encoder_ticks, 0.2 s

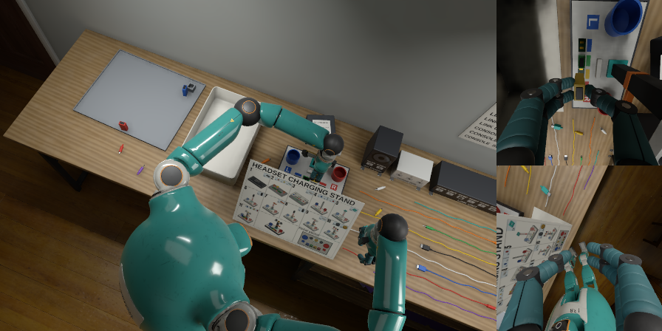R joints 119 70 -82 95 -68 97 -16, 480 -215 327, 0 -1 -100, -36 -93 1, 22, tips 0 -20 146, 12 19 147, -12 19 146. L joints 104 44 -85 74 -80 82 90, 564 113 149, -1 0 -100, 78 62 -1, 11, tips 0 15 145, 12 -14 146, -12 -13 147. Torso joints 457. Base. Camera -10 -247 1492, 24 34 -91, 88 -47 6
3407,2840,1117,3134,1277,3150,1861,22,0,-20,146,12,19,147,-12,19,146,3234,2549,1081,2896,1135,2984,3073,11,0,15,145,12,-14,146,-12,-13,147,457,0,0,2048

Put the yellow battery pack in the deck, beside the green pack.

3407,2841,1117,3134,1277,3150,1861,22,0,-20,145,12,19,147,-12,19,146,3195,2507,1068,2842,1111,2946,3047,0,0,3,141,12,-4,142,-12,-3,143,457,0,0,2048
